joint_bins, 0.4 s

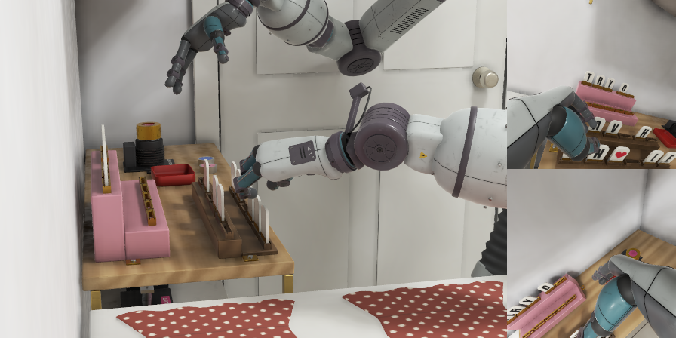R joints 44 44 -29 120 44 -81 107, 676 -154 262, 20 73 -65, 70 -57 -43, 119, tips 21 -14 152, 30 130 154, 6 130 155. L joints 6 40 -7 117 55 -36 45, 594 215 114, 22 -77 -60, -97 -22 -7, 20, tips 21 -38 153, 30 -78 155, 5 -78 154. Torso joints 538. Base. Camera 791 1537 482, -13 -96 -25, -99 14 -1

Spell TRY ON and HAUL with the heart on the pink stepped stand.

128 128 128 128 128 128 128 255 128 128 128 128 128 128 128 128 128 128 126 127 127 126 129 127 43 128 128 128 128 128 128 128 128 128 128 128 128 128
